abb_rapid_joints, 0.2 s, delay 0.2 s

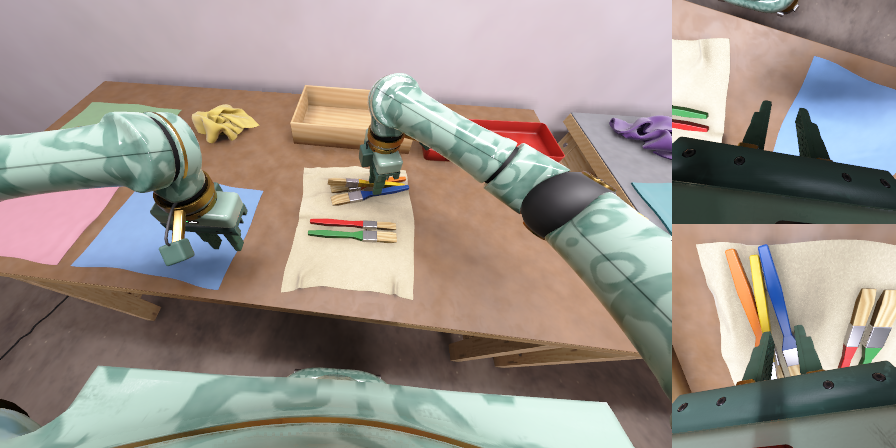R joints 77 13 -68 74 104 -120 -8, 568 -67 43, 2 0 -100, -97 -24 -2, 26. L joints 89 57 -84 137 118 -112 114, 363 214 95, 1 1 -100, 2 100 1, 31. Torso joints 260. Base. Camera 169 4 481, 54 3 -84, 6 -100 0
T_ROB_R: MoveAbsJ [77.3,13.1,-68.1,74.4,103.6,-120.5,-7.8], vmax, fine, tool0;
T_ROB_R: g_MoveTo 25.7;
T_ROB_L: MoveAbsJ [88.8,57.4,-84.5,136.6,118.3,-112.1,114.0], vmax, fine, tool0;
T_ROB_L: g_MoveTo 30.7;
Set_torso [260.1];
Set_base [0.0,0.0,0.0];

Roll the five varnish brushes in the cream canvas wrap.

T_ROB_R: MoveAbsJ [81.6,10.0,-68.5,67.1,107.7,-123.0,-2.6], vmax, fine, tool0;
T_ROB_R: g_MoveTo 29.7;
T_ROB_L: MoveAbsJ [88.8,57.4,-84.5,136.6,118.2,-112.1,114.0], vmax, fine, tool0;
Set_base [0.1,0.0,0.0];
